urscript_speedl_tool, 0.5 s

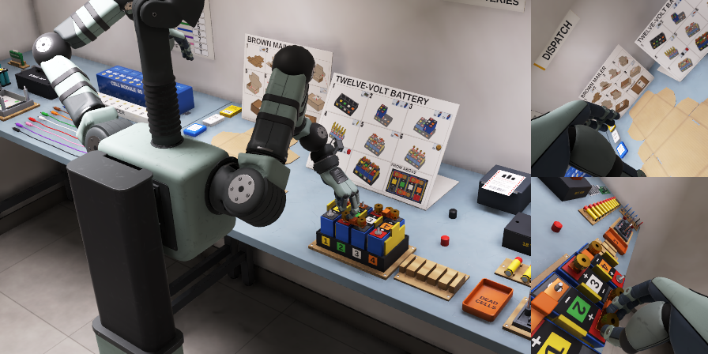R 145 961 1482, 1 100 0, 64 0 -77, 13, tips 12 27 104, 20 51 105, 6 54 105, -9 36 47. L -279 687 1844, 0 100 0, -63 0 -78, 81, tips 13 10 103, 18 -89 104, 3 -89 105, -11 -90 102. Base. Camera 1087, -3 50 87, 100 6 0

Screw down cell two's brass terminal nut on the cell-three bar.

speedl(in_tool([-0.001, 0.000, -0.001, -0.01, 0.00, 2.10]), a=5) # right
rq_move(255) # right
set_thumb([0.001, -0.004, 0.000]) # right
set_index([-0.001, 0.003, 0.000]) # right
set_middle([0.000, 0.000, 0.000]) # right
set_ring([0.000, 0.000, 0.000]) # right
speedl(in_tool([0.000, -0.001, 0.000, 0.00, 0.00, 0.00]), a=5) # left
rq_move(0) # left
set_thumb([0.000, 0.000, 0.000]) # left
set_index([0.000, 0.000, 0.000]) # left
set_middle([0.000, 0.000, 0.000]) # left
set_ring([0.000, 0.000, 0.000]) # left
set_base([0.000, 0.000, 0.000])
